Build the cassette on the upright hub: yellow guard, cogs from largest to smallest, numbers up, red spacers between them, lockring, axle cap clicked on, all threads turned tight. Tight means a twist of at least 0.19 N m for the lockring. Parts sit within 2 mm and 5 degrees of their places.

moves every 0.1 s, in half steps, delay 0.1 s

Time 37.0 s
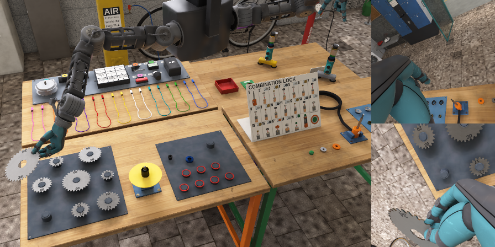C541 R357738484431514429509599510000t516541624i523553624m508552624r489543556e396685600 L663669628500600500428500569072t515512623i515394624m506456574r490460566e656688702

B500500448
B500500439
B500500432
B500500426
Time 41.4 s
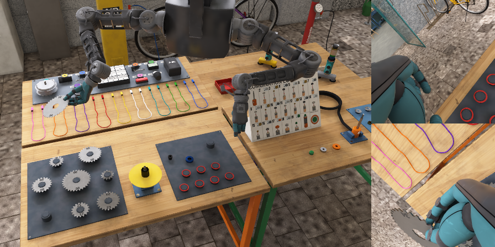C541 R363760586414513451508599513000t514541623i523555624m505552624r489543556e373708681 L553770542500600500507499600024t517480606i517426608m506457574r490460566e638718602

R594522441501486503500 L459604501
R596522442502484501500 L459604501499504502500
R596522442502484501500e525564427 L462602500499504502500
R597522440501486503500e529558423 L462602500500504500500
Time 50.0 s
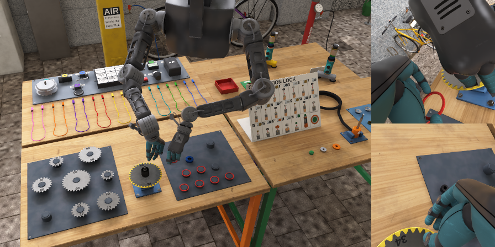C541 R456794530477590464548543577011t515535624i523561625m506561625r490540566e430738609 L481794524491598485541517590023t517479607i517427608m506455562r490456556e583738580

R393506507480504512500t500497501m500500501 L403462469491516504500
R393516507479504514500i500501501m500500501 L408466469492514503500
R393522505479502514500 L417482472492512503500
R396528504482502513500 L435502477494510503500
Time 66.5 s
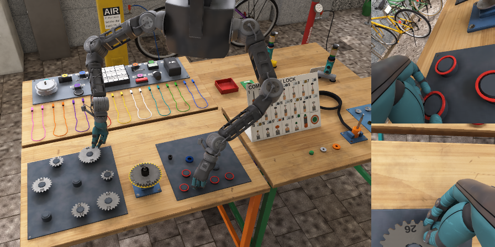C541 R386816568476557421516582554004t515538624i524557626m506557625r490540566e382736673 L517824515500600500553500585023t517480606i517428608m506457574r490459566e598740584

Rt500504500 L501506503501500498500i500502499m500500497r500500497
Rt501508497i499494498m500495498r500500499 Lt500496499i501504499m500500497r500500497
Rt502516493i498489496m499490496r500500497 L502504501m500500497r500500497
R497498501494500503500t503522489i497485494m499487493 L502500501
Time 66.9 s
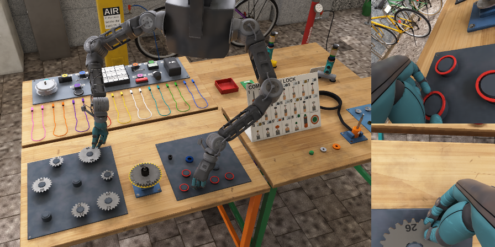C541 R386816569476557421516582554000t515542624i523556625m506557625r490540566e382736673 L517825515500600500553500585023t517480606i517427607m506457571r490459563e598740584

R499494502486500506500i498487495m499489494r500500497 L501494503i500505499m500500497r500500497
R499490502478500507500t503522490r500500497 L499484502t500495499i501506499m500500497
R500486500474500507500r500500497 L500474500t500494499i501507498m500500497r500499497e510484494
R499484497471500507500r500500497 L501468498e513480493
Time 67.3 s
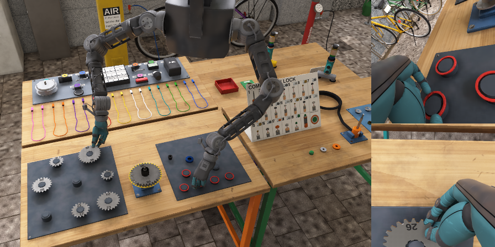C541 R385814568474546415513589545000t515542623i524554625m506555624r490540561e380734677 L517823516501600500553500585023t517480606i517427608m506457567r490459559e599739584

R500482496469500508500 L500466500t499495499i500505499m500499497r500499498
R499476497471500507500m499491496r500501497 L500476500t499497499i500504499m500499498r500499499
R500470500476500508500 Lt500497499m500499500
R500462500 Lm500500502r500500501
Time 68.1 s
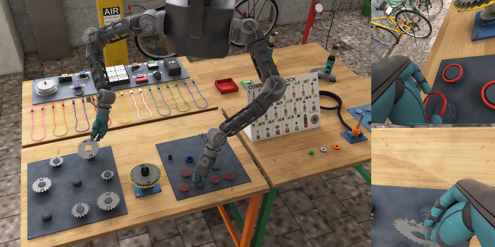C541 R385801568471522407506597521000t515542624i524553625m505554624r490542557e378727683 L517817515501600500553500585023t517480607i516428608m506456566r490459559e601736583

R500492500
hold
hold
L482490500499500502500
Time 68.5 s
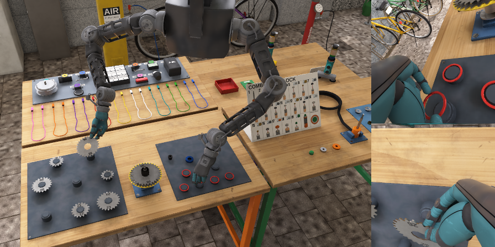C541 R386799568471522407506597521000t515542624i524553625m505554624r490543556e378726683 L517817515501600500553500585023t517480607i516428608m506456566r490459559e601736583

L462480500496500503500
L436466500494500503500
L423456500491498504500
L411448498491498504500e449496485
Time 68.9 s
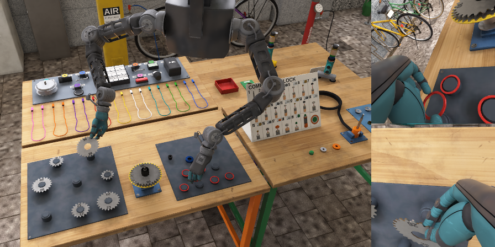C541 R386799568471522407506597521000t515542624i524553625m505554624r490543556e378726683 L508812515499600497553503585023t517480607i516428608m506456566r490459559e595737582

L405446500491500504500e441492483
L402446501488500505500e438492485
L402446501488500505500
L405446500490500506500
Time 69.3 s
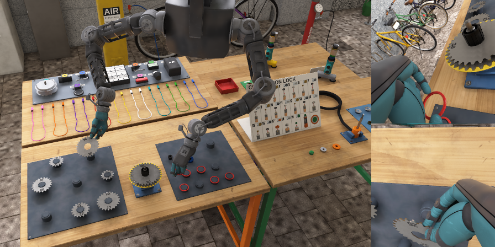C541 R385799567471522407506597521000t515542624i524553625m505554624r490543556e378726683 L488801515495599489552512585023t517480607i516428608m506456566r490459559e582735579

L403446499490500506500
L403446499490498506500
L404454502489500503500e420484498
L419476500491500504500e427488502
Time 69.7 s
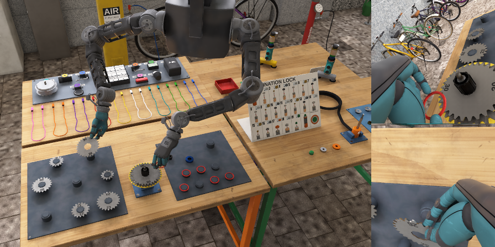C541 R386799568471522407506597521000t515542624i524553625m505554624r490543556e378726683 L468790515491598483551519584023t517480607i516428608m506456566r490459559e566733578

L436502498494500503500
L466534500m500500501
L486550501497500501500
L499548497
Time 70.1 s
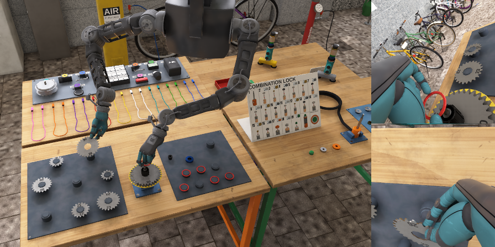C541 R385799568471522407506597521000t515542624i524553625m505554624r490543556e378726683 L457792515490597479551523583023t517480607i516428608m506456566r490459559e556735581

L498530495
Rt503524488m500493497 L497512496
hold
hold
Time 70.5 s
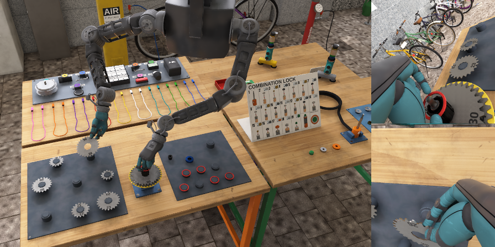C541 R385799568471522407506597521000t515542624i524553625m506554624r490543556e378726683 L456797514490597478551524583023t517480607i516428608m506456567r490459559e555736582

L503504499503500499500
L502506496505500498500
L498504495505500498500
L497500494
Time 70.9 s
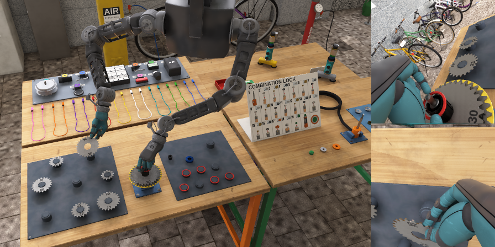C541 R386799568471522407506597521000t515542624i524553625m506554624r490543556e378726683 L457798514490598481551522583023t517480607i516428608m506456567r490459559e554736582

L496500495
L497500496
L497500496
hold
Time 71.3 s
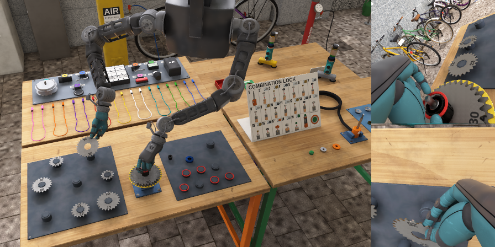C541 R386799568471522407506597522000t515542624i524553625m506554624r490543556e378726683 L456799513491598481551521583023t517480607i517428608m506456567r490459559e553736582

Lt500496499m500500499
Lt500495498i501505498m500500498r500499499
L499500497499500502500t500494498i501506498r500499498
L499498497502502510500m500500498r500499498
L501498498505506516500t500493498i501507498m500499498r500499498
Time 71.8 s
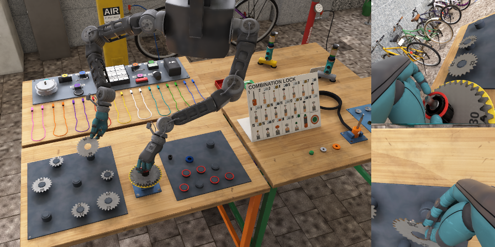C541 R386799568471522407507597522000t515542624i524553625m506554624r490543556e378726683 L456799513490598481551521583023t516480607i517428608m506456565r490458558e554736582

L503498499507508522500
L504498500505506521500
L505498503504504514500i501506498
L504498505t500496498i501504498
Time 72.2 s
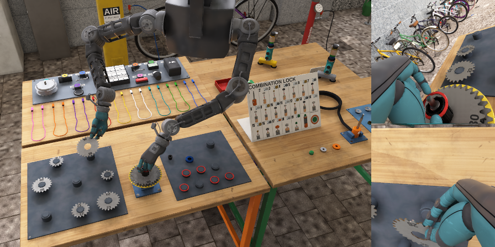C541 R386799568471522407507597521000t515542624i524553625m506554624r490543556e378726683 L456798513476596486551525582023t516480607i517428608m506455563r490457556e560738582

Lt500497499i501503499m500501501r500501501
Lm500501502r500501502
Lm500501503r500501502
Li500504498
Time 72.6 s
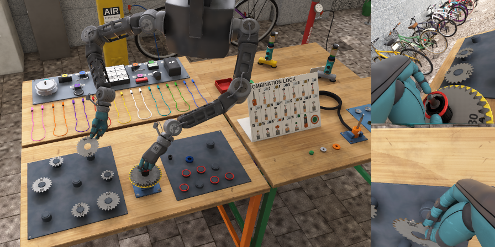C541 R385799568471522407506597521000t515542624i524553625m506554624r490543556e378726683 L457798514475596487552525582023t516479607i517428608m506456565r490458558e560738582

hold
L500502500498500499500
L499504497496498498500
L497504496497498496500
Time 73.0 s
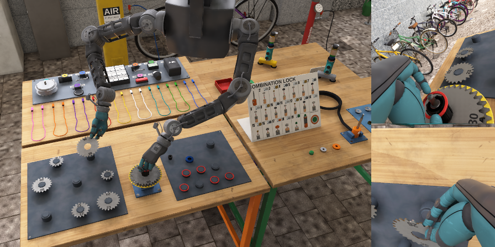C541 R386799568471522407506597521000t515542624i524553625m506554624r490543556e378726683 L457798514475596486552525582023t516479607i517428608m506456566r490458558e560739582

Rt503525488i497489495m500494497 L496502495
L496502495
L496502495
Lt500496499r500500501
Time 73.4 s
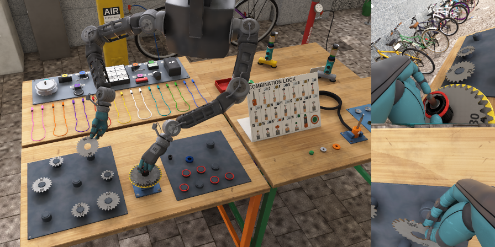C541 R386799568471522407507597522000t515542624i524553624m506554624r490543556e378726683 L456799513477596485552525582023t516480607i517428607m506456566r490458558e558738582

Li501504499m500500499
L498498495t500495499i501505499m500500498r500500499
Lt500494498m500499498r500499498
Lt500493498i501506498m500499498r500499498
L498500495507498495500r500499498
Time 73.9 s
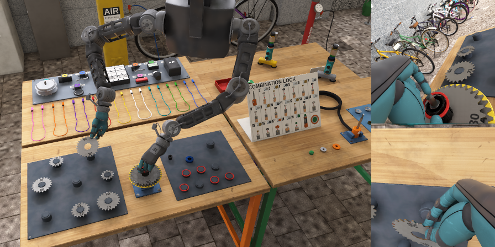C541 R386800568471523407507597522000t515542624i524553624m506554624r490543556e378726683 L456799513477596485552525582023t516480607i517429608m506455564r490457557e558738582

L497502494517498489500m500500499
L497502494524498485500i501506498
L496502495524498485500e453466500
L497502496516500491500
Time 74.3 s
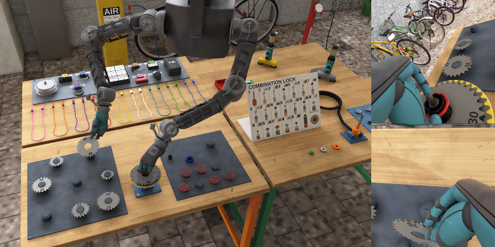C541 R386800568471522407506597522000t515542624i524553624m506554624r490543556e378726683 L457800513485599497552511585019t516479607i518435605m506455563r490457556e551733582

L498500499506500497500t501494498i500500501
hold
hold
L497502496
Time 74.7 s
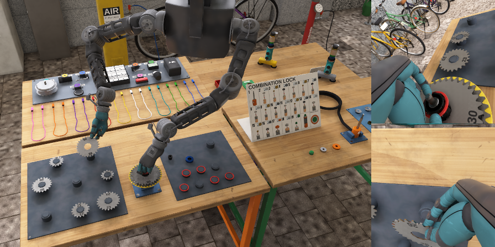C541 R386800568471523407507597522000t515542624i524553624m506554624r490543556e378726683 L457800513487599502552505585018t516477607i518434605m506455563r490457556e550732582

hold
Li500500501
L498498499
hold
hold
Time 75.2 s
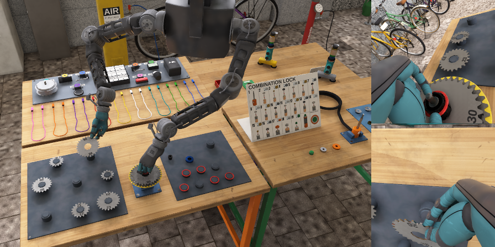C541 R386800568471523407507597522000t515542624i524553624m506554624r490543556e378726683 L457800514487599502552505585017t516476607i518434606m506455563r490457556e550732581

Lt500497498
hold
Rm500494498 L496502495t500506500i498488502m500501508r500502507
L496508495t499509499i497485502
R497496496 L496514495500502500500t499509499i497485502r500501506
Lt499504499i499496500m500500505r500501505
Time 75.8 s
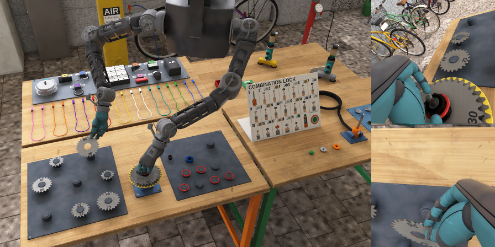C541 R385799567471522407506597521000t515542624i524552624m507555624r490543556e378726683 L456800513487599502552505585029t516483607i516422608m506456570r490459562e548732582

Lt500501500i500502500
Lt500499500
R504498497 L499496497i500502500
R518494491 L500482500i500501500
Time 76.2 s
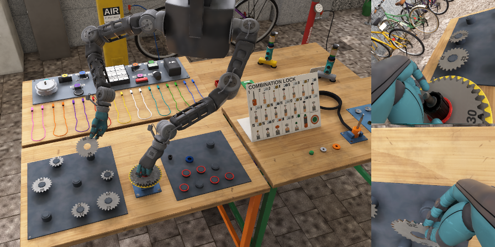C541 R385799567471522407506597521000t515542624i524552624m507555624r490543556e378727683 L456801513487599502553505585030t516484607i516421608m506456574r490460566e548732582

R536488478 L500464500e516482486
R557482465500502500500 L501448498e521474482
R576478454t504525488 L511446497e528476481
R586474448498504499500 L538464497499502497500e551488480
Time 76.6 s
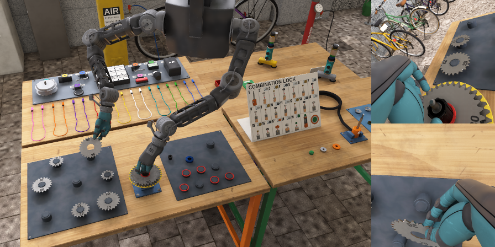C541 R394796562471523407507597522000t515542624i524552624m507555625r490543556e381735678 L456793513487599502553506585030t516484607i516422608m506456574r490460566e552728579

R590472446498504499500 L565490496498504495500e571498481
R592472445499504497500 L584524495499504493500e576510488
R591472446 L590542493499504493500e574516496
R589472447498502499500 L591554494499506493500e570518501
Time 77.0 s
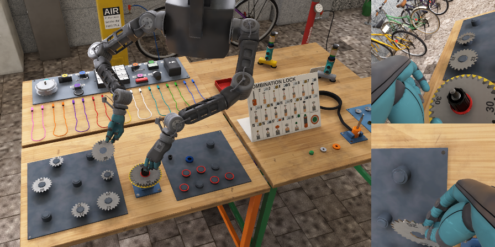C541 R413791551469523408509597521000t515542624i524553624m507555625r490543556e390748665 L470793512491600501555504584030t516484607i516422608m506456574r490460566e567730576

R591472448498504499500 L589556495499506493500
R591472446 L584564495499504493500
R590472446500504500500 L577568495499504493500
R590472446500504500500 L570568496499504493500
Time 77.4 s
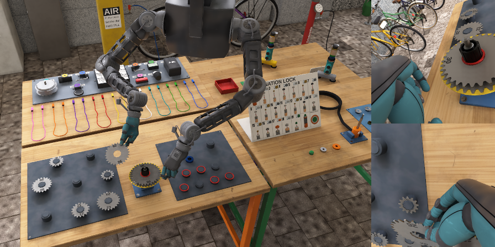C541 R431785540467522408510597520000t515542624i524553624m507555625r490543556e402756650 L488806510496600500558502582030t516484607i516422608m506456574r490460566e579734578

R591476446 L559560495499504493500
R592486445499502497500 L536552496
R586498448498504499500t505526487 L514538499
R572516457 L502520501
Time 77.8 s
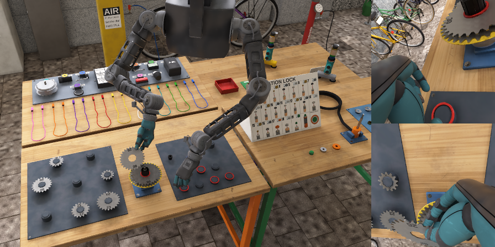C541 R450781528465523409511597520000t515542624i524553624m507555625r490543556e417758634 L499818510500600500560500580030t516484607i516422608m506456574r490460566e581738580

R553528469
R526536484
R508534497
R499522502
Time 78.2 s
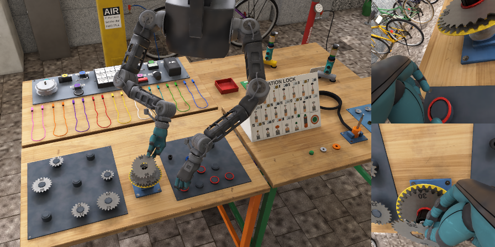C541 R459787523464522410511597520000t515542624i524553624m507555625r490543556e424759630 L499819510500600500560500580030t516484607i516422608m506456574r490460566e581738580

hold
hold
hold
R497506501496500491500 L501510498
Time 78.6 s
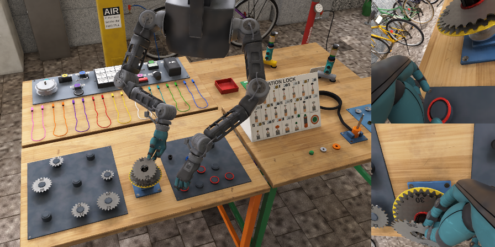C541 R459789523464522409511597520000t515542624i524553624m507555625r490543556e424759631 L499819510500600500560500580030t516484607i516422608m506456574r490460566e581738580

R497510501494498486500 L502522496
R496514503497498489500 L501528498
R501514503 L500524500t501495499i501505500e488504501
R504514505 L501516498i501510500
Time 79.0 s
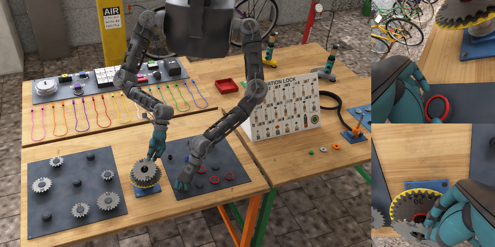C541 R459791523466522409518597517000t515542624i524553624m507555625r490543556e423760633 L499823510500600500560500580029t516484607i516422608m506456574r490460566e579739581

R505510507 L502508496t501495500i501505500
R504508509 Lt500499500i500505500
R503508508i497490496m499492497 Li500502499m500500499r500500499
Lt500497499i500503498m500500497r500500497
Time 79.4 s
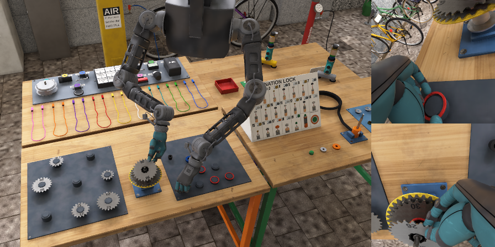C541 R460793524466522409517597517000t515542623i524553624m507555625r490543556e423761634 L499824509500600500560500580023t516481607i517429608m506456574r490460566e578739580

Lt500496499
Lm500500497r500500497
Li501504499m500500497r500500497
L499500502
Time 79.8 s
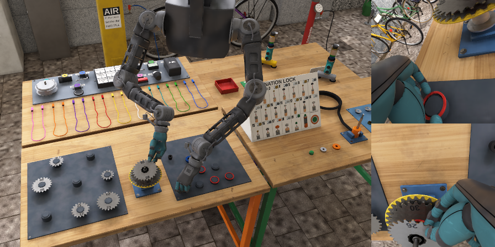C541 R460793524466522409517597517000t515543623i523554625m507556626r490543556e423761634 L499825509500600500560500580023t516480606i517428607m506456571r490460562e578739581

Rt505524488m498491495 L499494502t500495499i501506499m500500497r500500497
L500484500i501508498m500500497
L502476501t500493498m500500497r500499497
L502468501
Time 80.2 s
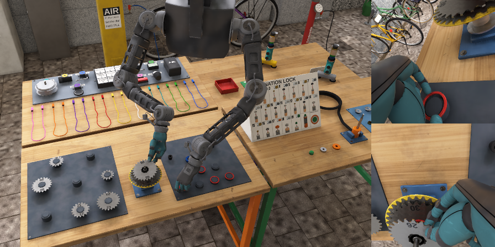C541 R459793524466522409517597517000t515543623i523554625m506555625r490543556e423761634 L499822509500600500560500580023t516480607i517428608m506456567r490460559e580738580

L500466500500502500500m500500497r500499498
L500476500
hold
Lm500499499r500499499
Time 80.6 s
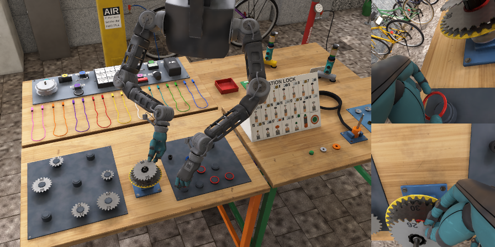C541 R459793524466522409517597517000t515543623i523554625m506555625r490543556e423761634 L499817509500600500560500580023t516480607i517428608m506456564r490458557e582737579

hold
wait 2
Rt504523488
L501502503
hold
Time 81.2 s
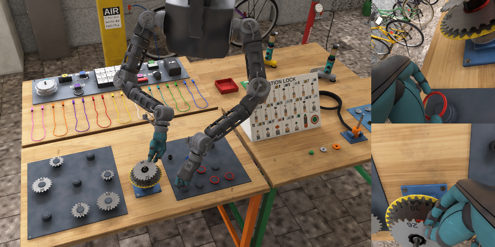C541 R459793524466522409517597517000t515543623i523554625m506555625r490543556e423761634 L499817509500600500560500580023t516480607i517428608m506455563r490457556e582737579

L502502501
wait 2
R503504504504500505500
R505506503511500508500
R504506500515498506500
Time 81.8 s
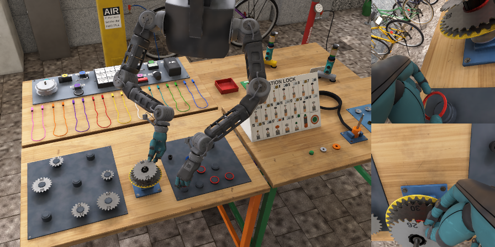C541 R459794524466523409515597519000t515543623i523554625m506555625r490543556e424761633 L499817509500600500560500580023t516480607i517428608m506455563r490457556e582737579

R503506499514498499500t503517492i499491496m500493497
R498506499514500494500t501506498i500497499m500497499
R496504498516500495500t500499500i500501500m500501500
R498498495522500496500t500497500i500503500m500503500e516490479
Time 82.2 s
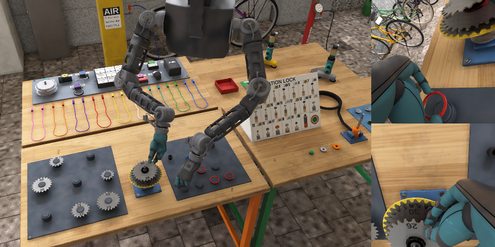C541 R460795524466533412516594529000t515542623i524555625m506556625r490543556e425759630 L499817509500600500560500580023t516480607i517428608m506455563r490457556e582737579

R497494492530498498500t500496500i500504500m500505500
R499494493532498494500
R499496497531500492500i499502500
R501498507533502488500m499500500
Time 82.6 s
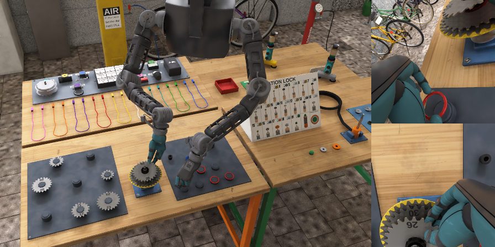C541 R459795523469552420519586548006t515539623i523559625m506560625r490543556e429756623 L499817509500600500560500580023t516480607i517428608m506455563r490457556e582737579

R506498514540500485500
R506496514546500481500m500499500e518462457
R505498512549500480500t500493500i500505500m500505500r500499502e516448448
R502504505548500482500t500492501i501505500m501505500r500499505e520438445
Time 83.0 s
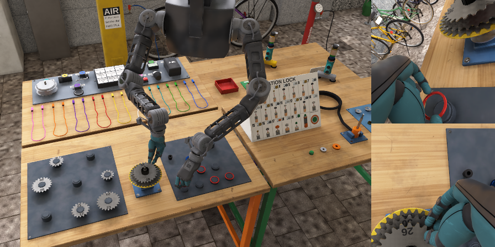C541 R461796527476576439528565571007t515538623i523560625m505560625r490543556e433748615 L500817509500600500560500580023t516480607i517428608m506455563r490457556e582737579

R501512503545500483500t500493501i501504500r500497506 L497498501
R499512502537500486500t500496501r500498506 L487488502499500502500
R500506500526500489500t500497500r500499505 L473474504496500503500
R498488499514500496500 L453456507495500504500
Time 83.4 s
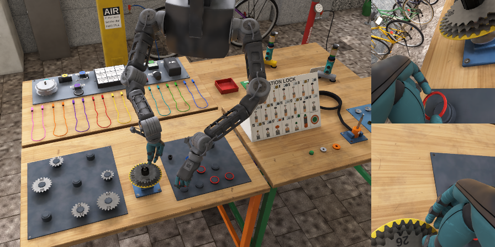C541 R461799528486592464534538586020t515530624i523565625m506565625r490540563e440738606 L498816510499600499560501580023t516480607i517428608m506455563r490457556e582736579

R495470497503500499500t500501500i500499500m500499500r500500502e489480492 L439444509494500508500
R476458490489498503500t501508499i500497499m500497499e451484503 L427434509493500510500e476482490
R452458479477496506500t500503500i500497500m500497500e429492515 L423432509493500510500e470480489
R426476465463494510500t500506498i500496499m500496499r500500499e423504525 L417430511491502509500
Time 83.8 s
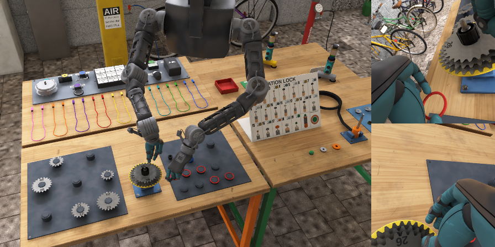C541 R458792527487592463533540586015t515533624i523563625m506563625r490540566e433735606 L485804511494600494560508580023t516480607i517428608m506455563r490457556e577733577

R408496456455492512500t500499501i500499501m500499501r500501500 L419434512491502509500
R399508451454492514500t500505499i500498499m500498499r500500499 L417436513493500510500
R398510449454492514500t500496501i500501500m500501500r500500501 L417446511493500510500
R396510448452490513500t500497500i500501500 L427474509494500508500
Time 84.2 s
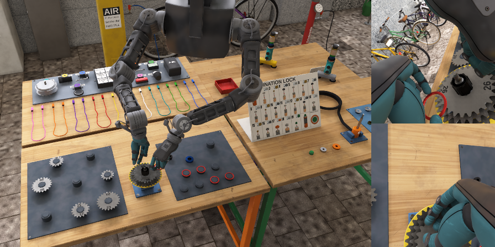C541 R439790517481575436524566571009t515536623i523560625m506560625r490540565e419737614 L467790513487599489560517579023t516480607i517428608m506455563r490457556e567731577

R398512449452490513500t500497501 L443508506495500506500
R401512452454492514500 L466538505
R409510454458492512500 L487550502
R429506463466494509500 L499544497
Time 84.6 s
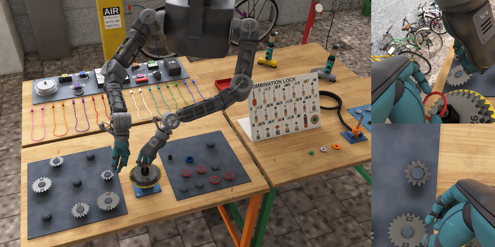C541 R418791505480548415512588547014t515532624i524562625m506562625r490540566e410739621 L457793514484598486559521578023t516480607i517428608m506455563r490457556e559734580

R450506474476496508500 L500528496
R473504486486498504500 L497512496
Le496494498
hold
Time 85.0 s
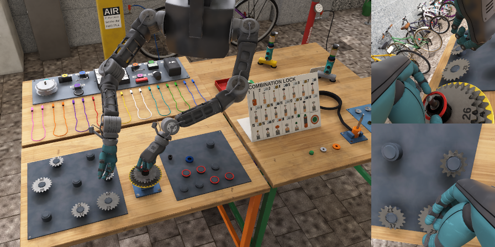C541 R409792500481534408507594533014t515533624i524562625m506562625r490540566e409740623 L456798514484598486559521578023t516480607i517428608m506455563r490457556e557735580

hold
hold
hold
L500500500502500496500
L500500500505500494500
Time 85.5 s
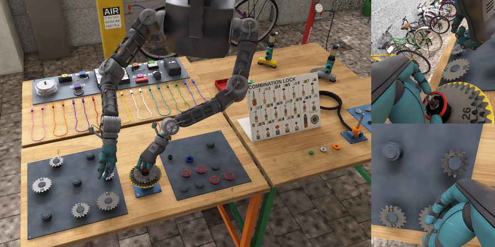C541 R409792500481534408507594533014t515533624i524562625m506562625r490540566e409740623 L457798514484598486559521578023t516480607i517428608m506455563r490457556e557734580

L496500498
L496502495
L496502495
L497500494
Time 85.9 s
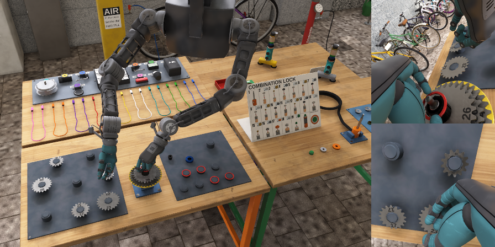C541 R409792500481534408507594533014t515533624i524562625m506562625r490540566e409740623 L456798513486598488560518578023t516480607i517428608m506455563r490457556e555733580

hold
hold
hold
R509512500t500487500i500512500m500512500 L497502496508500493500
